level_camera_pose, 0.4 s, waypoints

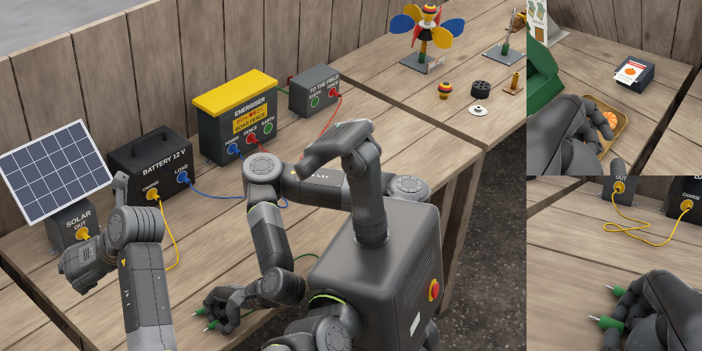R -106 1240 1016, -37 90 -21, -62 -7 79, 2, tips 19 34 105, 19 57 108, 7 44 73, -10 40 65, -21 39 59. L -305 948 906, 0 90 43, 98 -9 18, 12, tips 17 -28 106, 17 -66 108, 7 -43 74, -10 -40 66, -21 -40 60. Base. Camera 1236, 0 63 78, 100 0 0
R473810504463590479438493579002t500500500i500500500m500500500r500500500l500500500 L424737476500590543598491518012t500500500i500500500m500500500r500500500l500500500 B500500500

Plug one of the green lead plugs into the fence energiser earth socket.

R474799507463590479439493579000t500506498i501493497m500500496r500500496l500500497 L424737476500590543598491518013i500499499 B500500501
